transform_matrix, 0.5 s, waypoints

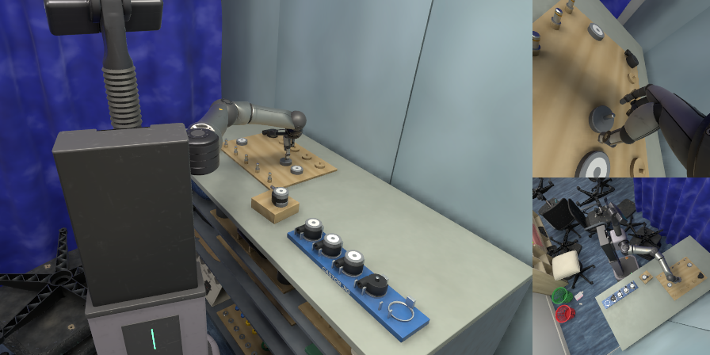R 492 -559 61, 0 0 -100, 98 -21 0, 42, tips 13 2 105, 13 76 105, 5 37 62, -8 34 55. Base. Camera -817 -55 763, 82 -26 -51, -28 -96 4
matrix: 0.214 0.977 0.001 0.492 0.977 -0.214 -0.001 -0.559 -0.001 0.001 -1.000 0.061; gripper: 0.042; thumb: 0.013 0.002 0.105; index: 0.013 0.076 0.105; middle: 0.005 0.037 0.062; ring: -0.008 0.034 0.055
base: 0.000 0.000 0.000

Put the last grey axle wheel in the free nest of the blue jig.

matrix: 0.214 0.977 0.003 0.493 0.977 -0.214 -0.001 -0.559 0.000 0.003 -1.000 0.027; gripper: 0.035; thumb: 0.012 0.005 0.105; index: 0.013 0.074 0.105; middle: 0.005 0.037 0.061
